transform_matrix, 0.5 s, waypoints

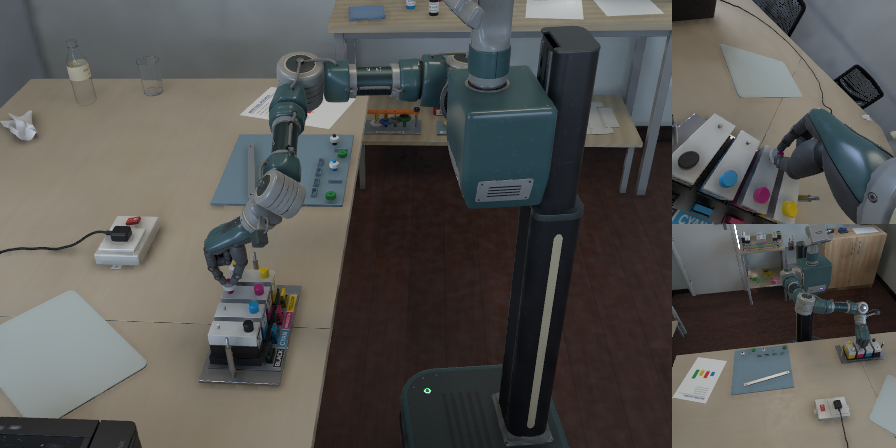R 557 143 866, 7 -2 -100, 99 -14 7, 0, tips 14 34 124, 16 54 125, 7 45 63, -10 42 56, -22 42 51. Base. Camera 344 1278 1768, 0 -82 -57, -100 4 -5
matrix: 0.145 0.987 0.073 0.557 0.989 -0.145 -0.017 0.143 -0.007 0.075 -0.997 0.866; gripper: 0.000; thumb: 0.014 0.034 0.124; index: 0.016 0.054 0.125; middle: 0.007 0.045 0.063; ring: -0.010 0.042 0.056; little: -0.022 0.042 0.051
base: 0.000 0.000 0.000

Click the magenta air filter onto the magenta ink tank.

matrix: 0.145 0.987 0.067 0.558 0.989 -0.144 -0.024 0.143 -0.015 0.069 -0.997 0.866; gripper: 0.002; thumb: 0.013 0.033 0.124; index: 0.016 0.055 0.125; middle: 0.007 0.044 0.063; ring: -0.011 0.042 0.057; little: -0.021 0.041 0.051
